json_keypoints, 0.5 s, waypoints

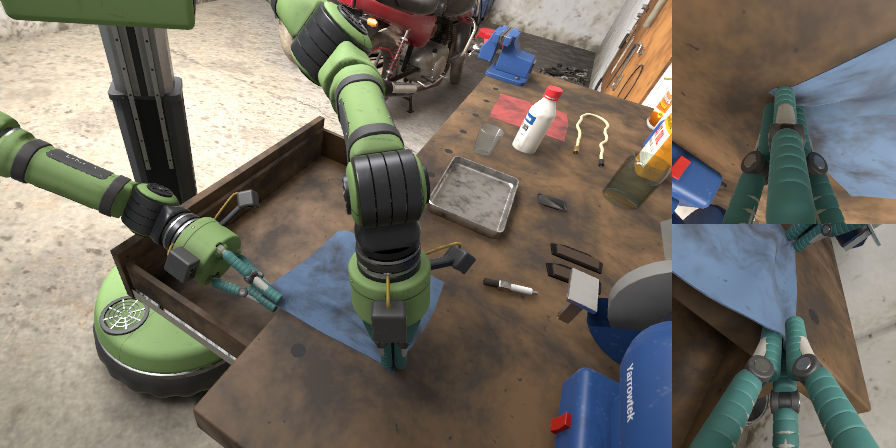R 555 218 883, 70 70 -14, 19 0 98, 4. L 669 347 895, 24 19 -95, -75 -59 -30, 5. Camera 859 169 1315, -69 27 -68, 24 96 13
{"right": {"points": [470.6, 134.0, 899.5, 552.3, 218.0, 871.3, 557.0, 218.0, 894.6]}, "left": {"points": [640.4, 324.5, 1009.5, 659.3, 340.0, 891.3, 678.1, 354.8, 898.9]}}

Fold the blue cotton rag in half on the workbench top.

{"right": {"points": [470.5, 134.2, 899.4, 552.7, 218.1, 872.8, 556.6, 218.1, 892.4]}, "left": {"points": [637.2, 323.3, 1006.2, 657.1, 340.1, 888.6, 673.3, 352.9, 895.1]}}
